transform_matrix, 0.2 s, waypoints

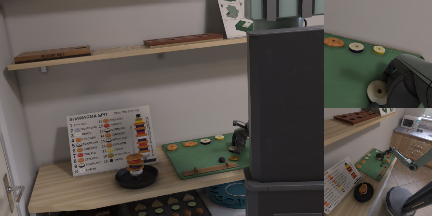R 633 105 885, -3 36 -93, 100 9 0, 32, tips 22 21 131, 21 92 132, 8 52 90, -13 49 80. Base. Camera -1034 226 1617, 95 13 -28, 11 -99 -9
matrix: -0.083 0.996 -0.030 0.633 0.929 0.088 0.359 0.105 0.360 0.002 -0.933 0.885; gripper: 0.032; thumb: 0.022 0.021 0.131; index: 0.021 0.092 0.132; middle: 0.008 0.052 0.090; ring: -0.013 0.049 0.080
base: 0.000 0.000 0.000

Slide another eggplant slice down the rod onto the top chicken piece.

matrix: -0.083 0.996 -0.028 0.632 0.929 0.087 0.358 0.105 0.359 0.004 -0.933 0.883; gripper: 0.028; thumb: 0.020 0.023 0.135; index: 0.021 0.088 0.136; middle: 0.008 0.051 0.086; ring: -0.013 0.049 0.076
